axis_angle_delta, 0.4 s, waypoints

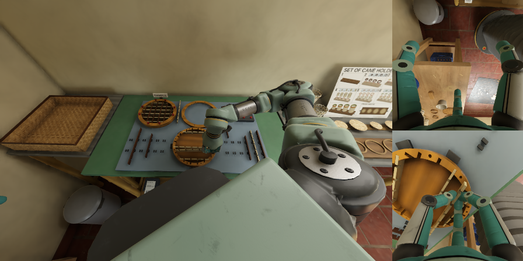R 327 -258 71, 5 -3 -100, -88 47 -5, 1, tips 0 -10 147, 5 5 146, -6 5 145. L 359 402 316, 0 0 -100, 0 -100 0, 142, tips 0 82 147, 71 -41 147, -71 -41 147. Base. Head -30 53. Camera 89 -37 644, 52 -31 -80, -51 -86 0

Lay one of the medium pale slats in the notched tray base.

right position: -0.2 1.3 -0.8; rotation: 0.19 -0.03 -0.98 3.5; gripper: 0.2; thumb: 0.0 1.6 -0.9; index: -1.3 -1.2 -1.0; middle: 1.5 -1.1 -1.0
left position: -0.1 0.0 0.0; rotation: 0.19 -0.98 0.01 0.1
base: 0.0 0.0 0.0
